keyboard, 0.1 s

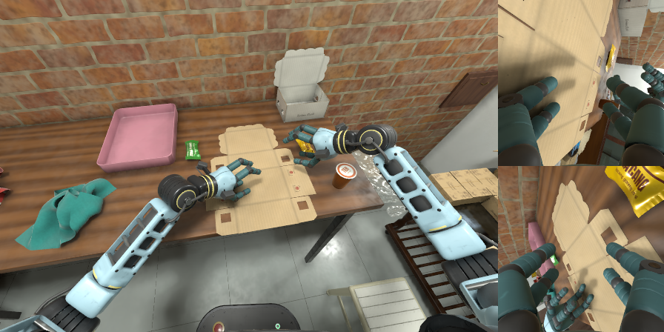R 141 461 437, -65 61 46, 50 80 -34, 59, tips 19 -38 131, 19 38 131, -19 38 131, -19 -38 131. L -4 504 353, 68 50 53, 39 -86 31, 57, tips 19 38 131, 19 -36 131, -19 -36 131, -19 38 131. Base. Head -2 52. Camera 546, 0 78 62, 100 0 0

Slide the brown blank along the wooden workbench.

R> a3 f1 s3 j1 L> a3 f1 s2 z10 middle 0 -1 0
